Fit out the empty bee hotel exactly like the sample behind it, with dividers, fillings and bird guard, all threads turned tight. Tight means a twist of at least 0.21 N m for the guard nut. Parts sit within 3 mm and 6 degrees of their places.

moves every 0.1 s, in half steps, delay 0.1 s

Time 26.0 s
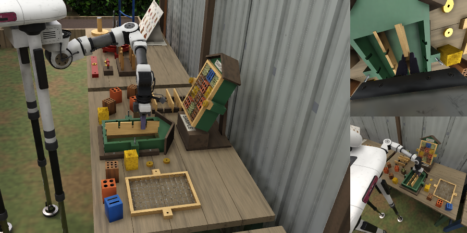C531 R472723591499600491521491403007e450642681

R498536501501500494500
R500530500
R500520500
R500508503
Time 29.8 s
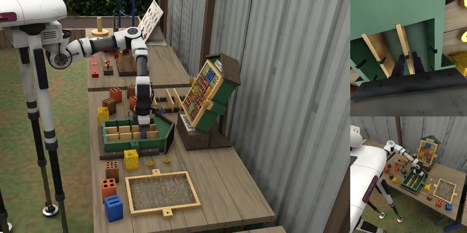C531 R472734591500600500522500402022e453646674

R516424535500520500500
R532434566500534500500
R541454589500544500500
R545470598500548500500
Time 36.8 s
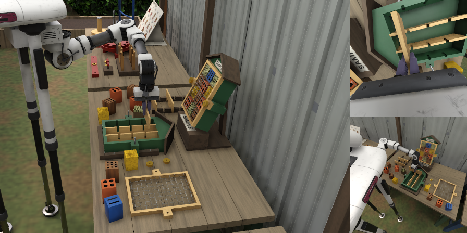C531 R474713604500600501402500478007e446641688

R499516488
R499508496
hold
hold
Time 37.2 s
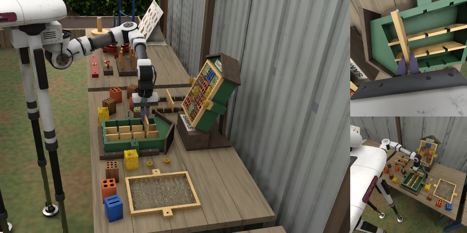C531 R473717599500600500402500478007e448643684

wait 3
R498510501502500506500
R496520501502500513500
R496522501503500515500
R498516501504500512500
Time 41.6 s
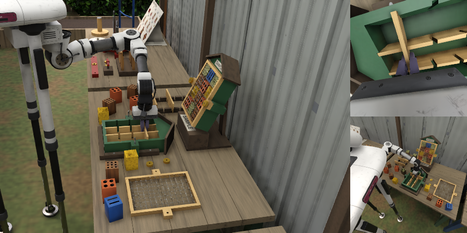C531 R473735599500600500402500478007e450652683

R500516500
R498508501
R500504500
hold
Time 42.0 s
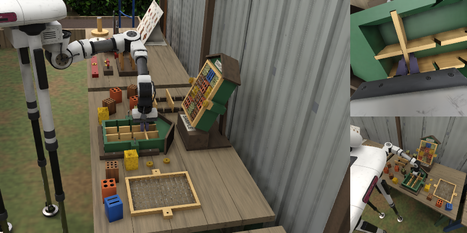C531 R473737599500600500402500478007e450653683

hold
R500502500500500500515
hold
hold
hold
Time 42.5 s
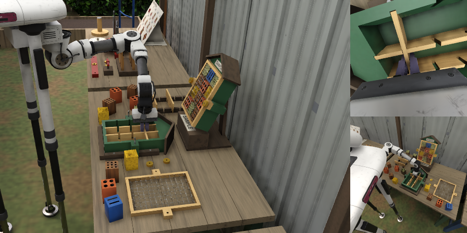C531 R473737599500600500402500478015e450653683

hold
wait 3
R500486500
R500470500
R500446503
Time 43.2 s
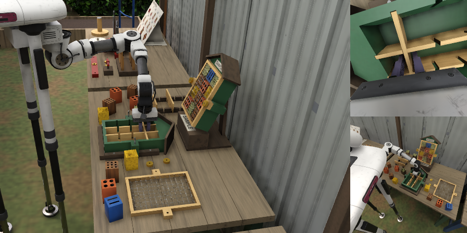C531 R473735599500600500402500478022e450653683

R503428508500500500493
R512424533
R522432561
R530450585
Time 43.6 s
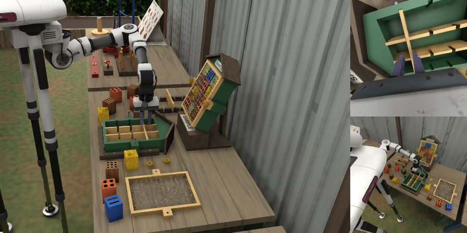C531 R475722604500600500402500478019e448646686

R535468598
R537484604
R537490604
R537496604
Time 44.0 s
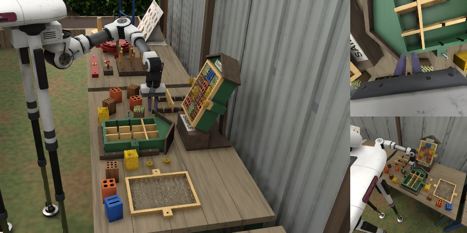C531 R482715624500600500402500479015e438642699

R537500604
R537502604
R537502604
R537500604
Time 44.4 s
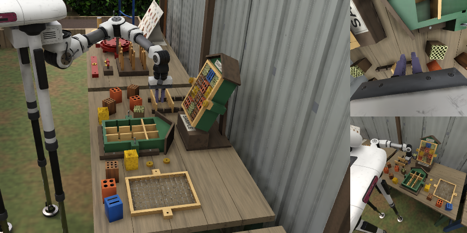C531 R490715645500600500402500478015e429643709

R537500604
R537502604
R536504603
R533504595
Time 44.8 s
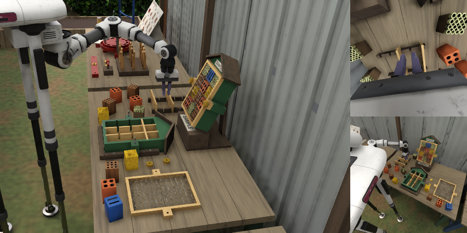C531 R497715666500600500402500478015e423645714

R529504583502498499500
R521506559
R513506535
R506504518500500500500
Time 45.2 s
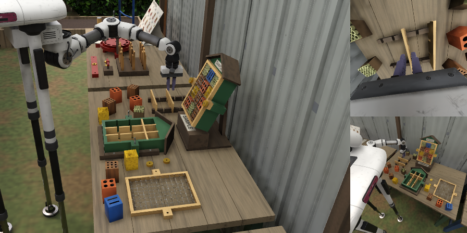C531 R503716682500600500403500478015e420647717

R503502508
hold
hold
hold
hold
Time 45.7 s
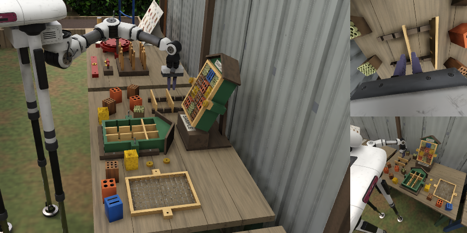C531 R503717683500600500403500478015e420648717

hold
R499512508
R496528515
R494552522
R494570522500502500500
R495574516
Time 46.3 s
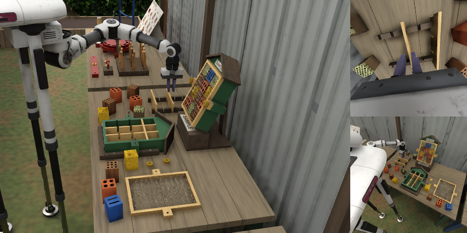C531 R502724686500600500402500478015e419653718

R498566507
R498548501
R500532500
R500516500
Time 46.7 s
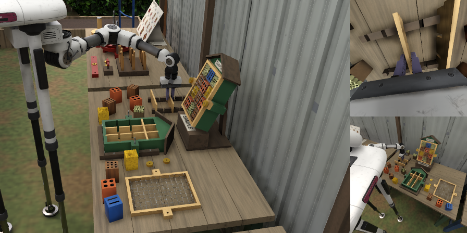C531 R502735688500600500402500479015e420657718

hold
hold
R500500500500500500485
hold
hold
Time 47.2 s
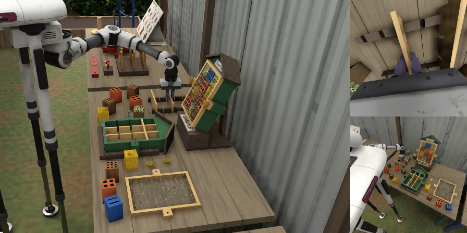C531 R502738688500600500402500478015e420658718

hold
hold
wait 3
R500486500
R500468500
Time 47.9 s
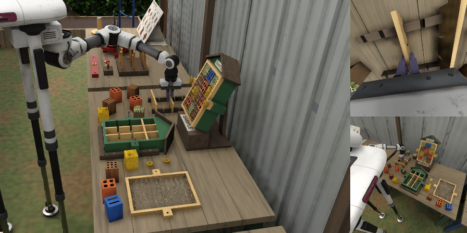C531 R502737688500600500402500478007e420658718

R500440500
R500420500
R500402497
R498394494
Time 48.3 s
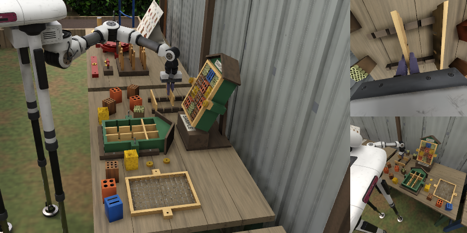C531 R502724688500600500402500478007e419653719

R491398482
R483412463
R470448435
R459480411
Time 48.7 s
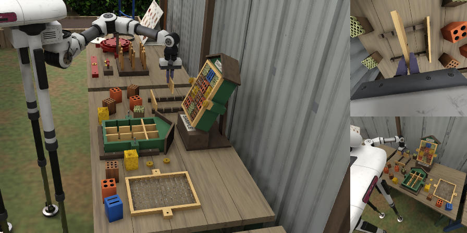C531 R498704680500600500402500479007e417640717

R452498398
R453500396
R451500397
R452500394
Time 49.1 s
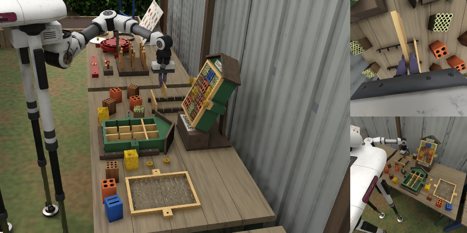C531 R488704659500600501402500478007e419637715

R451500397
R451500397
R451498397
R453498396
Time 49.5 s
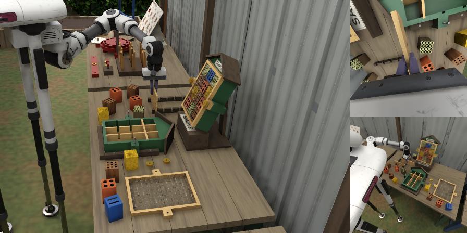C531 R480704640500600501402500478007e423635711

R451498397
R451500397
R451500397
R451500397
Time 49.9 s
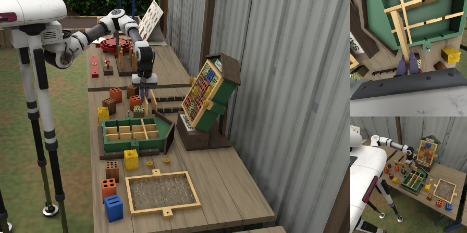C531 R468704617500600501402500478007e434632699

R451500397e553504434
R453508403e558536437
R467536432e549550452
R483564463
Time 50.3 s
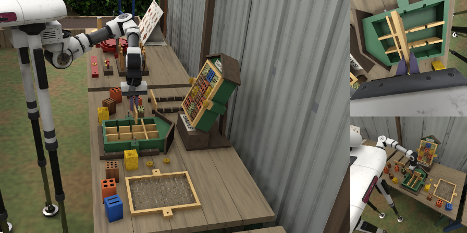C531 R459707598500600501402500479007e445636686

R493562488
R498542497
R500522500
hold
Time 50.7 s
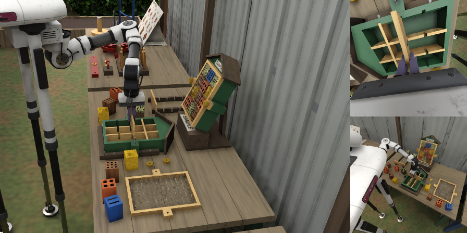C531 R459716596500600500402500478007e448641684

hold
hold
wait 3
R500512500502500506500
R497520500501500512500
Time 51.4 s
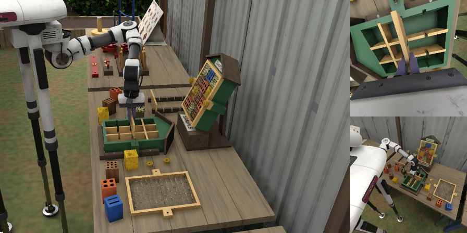C531 R459718596499600501402499479007e448642684

R497522500503500515500
R498516501504500512500
R498512501
R499508498
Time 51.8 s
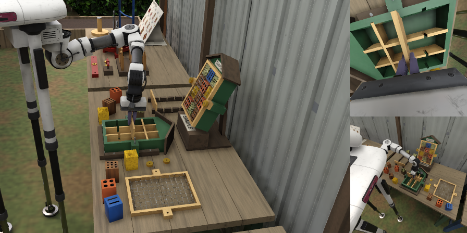C531 R458721596491600503403492478007e449645682

R501506494
R502504493
R502504496
R500504497
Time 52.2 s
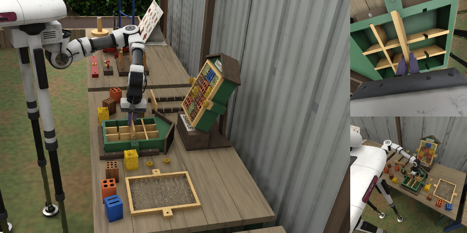C531 R458722596491600503403491479007e450646681

R500504500
R498502501
R500502503498500501500
R499504506
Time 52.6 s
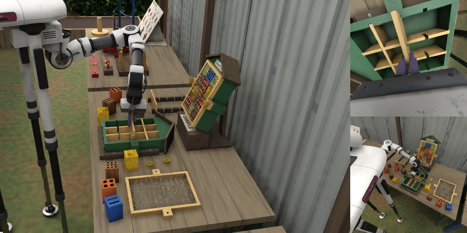C531 R458723596491600503403491478007e450646681

R500506503497500500500
R499510498494500499500
hold
hold
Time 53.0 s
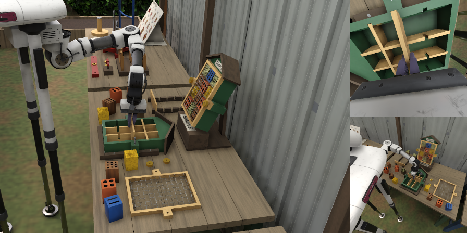C531 R458724596490600500403491479007e450648683

R500500500499500498500
hold
hold
R501506502
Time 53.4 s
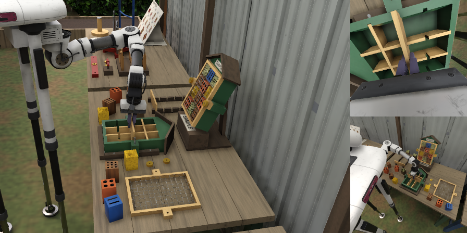C531 R458724596491600499403491479007e449648683

R500514503497498500500
R500520503
R498520501
R498518501
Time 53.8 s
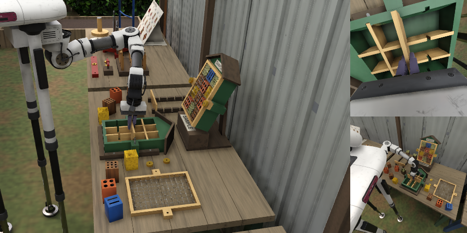C531 R458727596491600497403491478007e449649684

R500516500
R504510502
R507504502
R507504502
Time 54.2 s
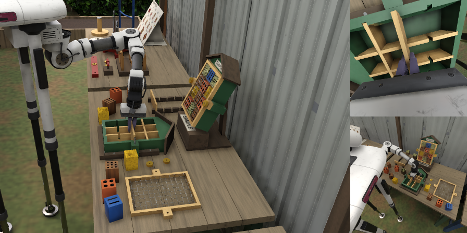C531 R458730596491600497403491478007e449651684

R506504501
R504504502502500496500
R503506500502500493500
R500508500503500490500
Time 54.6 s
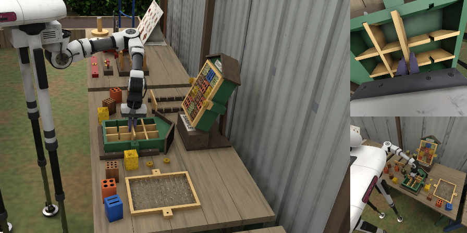C531 R459730596492600498403492478007e450651684

R500508500502500489500
hold
hold
hold
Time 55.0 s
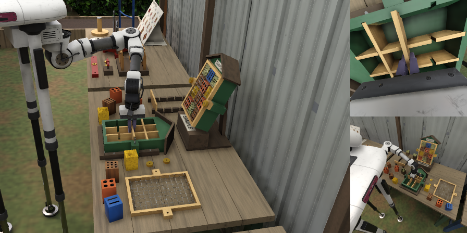C531 R459732596498600499402498478007e450650683

R497510500500500497500
R498522501502500496500
R500526500
R500522500
R500514500
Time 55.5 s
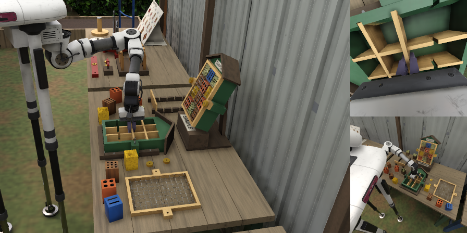C531 R459735596500600500402500478007e450651682

R500508500
R500504500
hold
hold
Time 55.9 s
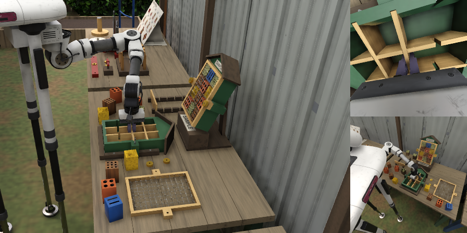C531 R459737596500600499402500478007e451652682

R498502501502500499515
hold
hold
hold
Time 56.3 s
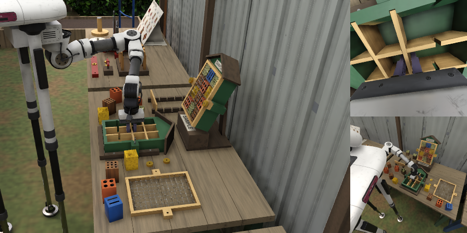C531 R459737596500600500402500478022e451652682

hold
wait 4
R502486499
R500466500
R502440503
